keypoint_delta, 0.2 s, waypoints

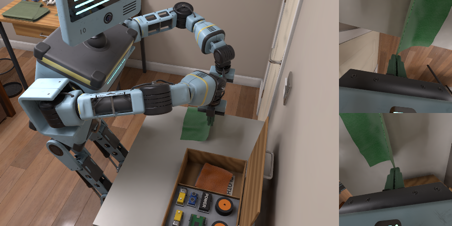R 160 962 955, 1 100 0, 96 -1 -28, 2. L 230 964 1184, 3 100 8, -96 0 28, 2. Base. Camera 1096, -1 69 73, 100 2 0

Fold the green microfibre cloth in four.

R495506504515501496507500502 L474506510515501489507499495 B500500500
